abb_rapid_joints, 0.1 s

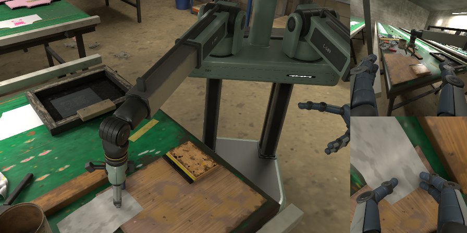R joints 21 85 272 -4 -84 145, 693 -434 27, -1 -8 -100, -97 -25 3, 45, tips 0 -31 145, 12 31 146, -12 31 146. L joints 19 82 54 84 -90 2, 568 95 239, 31 -95 -10, -93 -32 19, 126, tips 0 75 145, 12 -74 147, -12 -74 147. Torso joints 623. Camera 1244 -193 747, -79 -11 -60, -13 99 0
T_ROB_R: MoveAbsJ [20.8,84.8,271.8,-4.3,-83.6,145.2], vmax, fine, tool0;
T_ROB_R: g_MoveTo 45.0;
T_ROB_R: Set_thumb [0.0,-31.3,145.2];
T_ROB_R: Set_index [11.5,30.6,146.2];
T_ROB_R: Set_middle [-11.5,31.0,146.2];
T_ROB_L: MoveAbsJ [19.4,81.5,54.0,84.2,-90.4,2.3], vmax, fine, tool0;
T_ROB_L: g_MoveTo 126.1;
T_ROB_L: Set_thumb [0.0,75.2,145.4];
T_ROB_L: Set_index [11.5,-74.1,146.5];
T_ROB_L: Set_middle [-11.5,-74.1,146.5];
Set_torso [623.4];

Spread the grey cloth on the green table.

T_ROB_R: MoveAbsJ [20.8,84.8,272.7,-4.4,-83.8,145.2], vmax, fine, tool0;
T_ROB_R: g_MoveTo 43.8;
T_ROB_R: Set_thumb [0.0,-29.4,145.8];
T_ROB_R: Set_index [11.5,28.8,146.2];
T_ROB_R: Set_middle [-11.5,27.9,146.5];
